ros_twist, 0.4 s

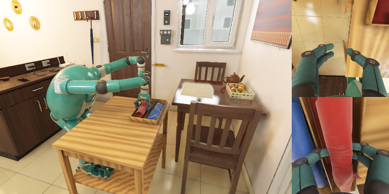R 630 -38 791, -12 0 -99, -99 3 12, 36, tips 0 -29 130, 12 27 131, -12 21 130. L 517 267 876, 1 0 -100, -1 -100 0, 32, tips 0 25 145, 12 -24 147, -12 -24 146. Base. Camera 998 -1060 1356, -29 87 -39, 95 31 -1

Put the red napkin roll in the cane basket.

right_twist: {linear: {x: 0.008, y: -0.001, z: -0.002}, angular: {x: 0.01, y: -0.05, z: 0.00}}
right_gripper: {position: 0.022}
right_thumb: {thumb_x: 0.000, thumb_y: 0.000, thumb_z: 0.000}
right_index: {index_x: 0.000, index_y: 0.000, index_z: 0.000}
right_middle: {middle_x: 0.000, middle_y: 0.000, middle_z: 0.000}
left_twist: {linear: {x: 0.000, y: 0.000, z: 0.000}, angular: {x: 0.00, y: 0.00, z: 0.00}}
left_gripper: {position: 0.032}
left_thumb: {thumb_x: 0.000, thumb_y: 0.000, thumb_z: 0.000}
left_index: {index_x: 0.000, index_y: 0.000, index_z: 0.000}
left_middle: {middle_x: 0.000, middle_y: 0.000, middle_z: 0.000}
cmd_vel: {linear: {x: 0.000, y: 0.000}, angular: {z: 0.000}}
